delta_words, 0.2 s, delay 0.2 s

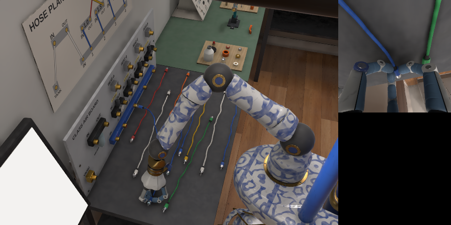R -87 1220 692, -16 96 -25, 38 -18 -91, 7, tips 0 -11 129, 9 11 131, -9 -3 129. Base. Camera 2029, -1 72 69, 100 1 0

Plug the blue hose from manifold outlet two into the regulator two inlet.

R up 29 close 7t500507496i488487490m513501492 B500500500
